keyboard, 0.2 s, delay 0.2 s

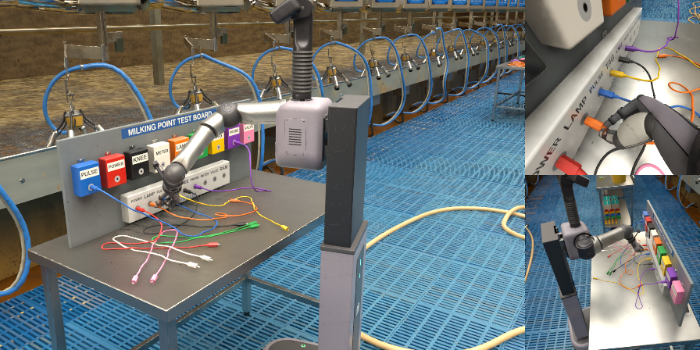R -373 659 1753, -72 68 14, 53 41 74, 0, tips 12 30 104, 14 45 106, 5 37 55, -8 35 49. Base. Camera 1530, 0 30 95, 100 0 0

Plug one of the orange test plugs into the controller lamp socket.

> a4 r2
